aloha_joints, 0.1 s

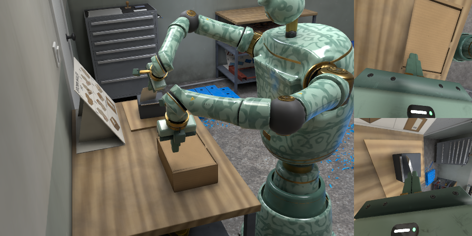R joints 124 27 -122 95 128 -131 97, 548 -291 175, 14 -71 -69, 12 -68 72, 0. L joints 108 39 -98 87 135 -86 -19, 556 145 134, 1 -35 -94, -100 -1 -1, 0. Torso joints 286. Base. Camera 758 1082 736, -20 -87 -46, -97 25 -6
[1.879, 0.672, -1.706, 1.520, 2.362, -1.500, -0.332, 0.00, 2.172, 0.464, -2.137, 1.652, 2.241, -2.281, 1.689, 0.00, 0.286, 0.000, 0.000, 0.000]

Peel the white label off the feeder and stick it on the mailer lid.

[1.881, 0.672, -1.706, 1.520, 2.363, -1.500, -0.331, 0.00, 2.177, 0.453, -2.068, 1.744, 2.206, -2.295, 1.656, 0.00, 0.285, 0.000, 0.000, 0.000]
